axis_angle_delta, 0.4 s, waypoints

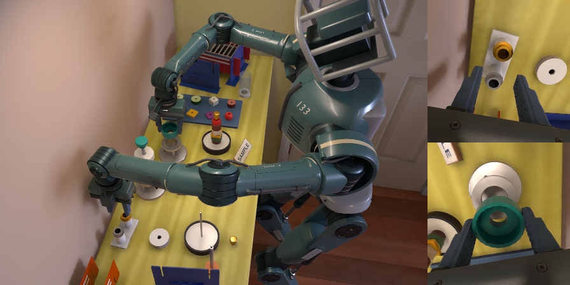R 503 -99 117, 0 0 -100, 99 -13 0, 57. L 619 216 116, 0 0 -100, -98 19 0, 40. Base. Camera 343 827 1075, 1 -67 -74, -100 -1 0

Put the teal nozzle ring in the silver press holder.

right position: -0.3 1.2 -0.1; rotation: 0.99 -0.04 -0.14 0.2; gripper: 5.2
left position: 0.0 0.0 0.0
base: 0.0 0.0 0.0
